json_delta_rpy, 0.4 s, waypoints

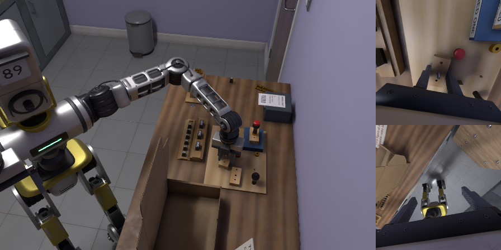R 374 -152 449, 0 0 -100, 0 -100 0, 110. L 380 517 29, 0 0 -100, 89 46 0, 35. Base. Camera 876 -105 1057, -52 45 -73, 66 75 0

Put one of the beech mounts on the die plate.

{"right": {"position": {"x": 0.4, "y": 0.3, "z": -0.2}}, "left": {"position": {"x": 0.0, "y": 0.0, "z": -1.0}, "rotation": {"roll": 0.0, "pitch": 0.1, "yaw": 0.0}, "grip": 0.45}}
